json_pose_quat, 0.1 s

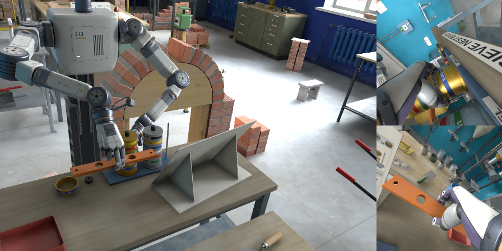R 717 -98 207, -1 0 -100, 100 -1 -1, 36, tips 15 21 124, 23 72 125, 6 72 125, -10 43 56, -22 41 51. L 536 14 71, 95 -25 -20, 26 97 1, 75, tips 15 -3 124, 21 -92 125, 4 -92 125, -12 -91 122, -28 -92 108. Base. Camera 1555 -395 856, -72 50 -49, 52 85 10
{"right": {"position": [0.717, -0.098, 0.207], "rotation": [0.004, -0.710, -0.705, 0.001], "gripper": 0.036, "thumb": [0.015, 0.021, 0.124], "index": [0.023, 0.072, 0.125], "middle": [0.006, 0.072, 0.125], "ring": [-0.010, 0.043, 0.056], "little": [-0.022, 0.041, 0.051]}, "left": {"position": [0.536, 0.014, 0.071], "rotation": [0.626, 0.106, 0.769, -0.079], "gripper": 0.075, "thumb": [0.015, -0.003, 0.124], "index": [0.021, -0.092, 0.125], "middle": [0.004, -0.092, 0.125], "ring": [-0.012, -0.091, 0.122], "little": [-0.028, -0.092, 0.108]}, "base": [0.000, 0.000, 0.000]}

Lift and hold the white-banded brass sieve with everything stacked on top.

{"right": {"position": [0.720, -0.100, 0.146], "rotation": [0.002, -0.710, -0.704, -0.001], "gripper": 0.021, "thumb": [0.018, 0.053, 0.114], "index": [0.021, 0.055, 0.121], "middle": [0.006, 0.055, 0.120], "little": [-0.021, 0.041, 0.051]}, "left": {"position": [0.536, 0.014, 0.072], "rotation": [0.624, 0.104, 0.770, -0.082], "gripper": 0.060, "thumb": [0.018, -0.040, 0.119], "index": [0.020, -0.074, 0.125], "middle": [0.004, -0.084, 0.125], "ring": [-0.012, -0.088, 0.122], "little": [-0.028, -0.091, 0.109]}}
